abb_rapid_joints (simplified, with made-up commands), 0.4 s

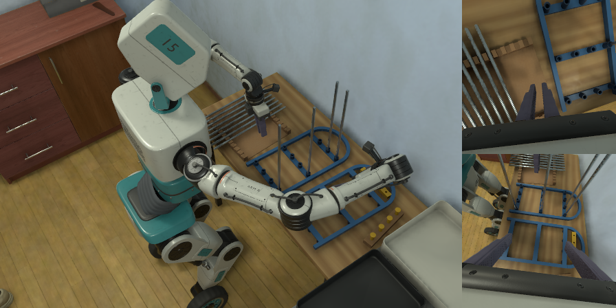R joints 109 68 -107 61 129 -97 -92, 476 -444 958, 2 54 -84, 100 -4 -1, 128. L joints 88 22 -98 100 85 -73 70, 439 17 796, 6 -13 -99, -15 -98 12, 15. Torso joints 287. Base. Camera -246 -1008 2189, 29 56 -78, 84 -54 -8
T_ROB_R: MoveAbsJ [109.3,68.0,-106.9,60.6,128.8,-97.1,-92.3], v10, fine, tool0;
T_ROB_R: g_MoveTo 128.0;
T_ROB_L: MoveAbsJ [88.1,21.7,-98.4,99.9,84.8,-73.3,70.3], v10, fine, tool0;
T_ROB_L: g_MoveTo 14.9;
Set_torso [286.8];
Set_base [0.0,0.0,0.0];

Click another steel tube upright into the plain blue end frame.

T_ROB_L: MoveAbsJ [86.3,24.8,-97.1,96.3,98.5,-82.9,68.2], v200, fine, tool0;
Set_base [0.0,0.1,0.0];
